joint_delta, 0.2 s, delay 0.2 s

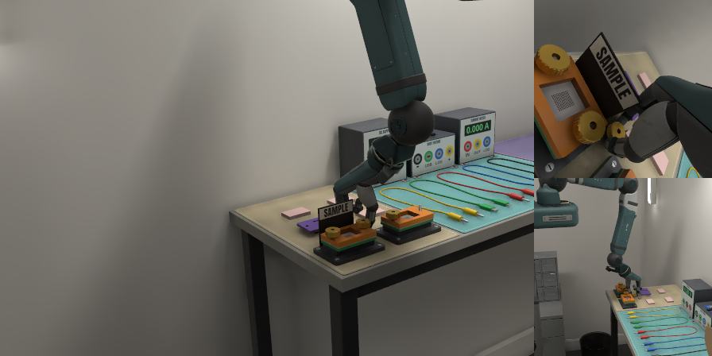R joints -8 88 109 -54 -10, 440 65 15, 3 -10 -99, 96 28 0, 9, tips 15 29 124, 16 63 125, 6 44 71. Torso joints 900. Camera -325 759 430, 80 -52 -29, -56 -82 -8

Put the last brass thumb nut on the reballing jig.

R502451553495498491t501513496i502487496m500500496
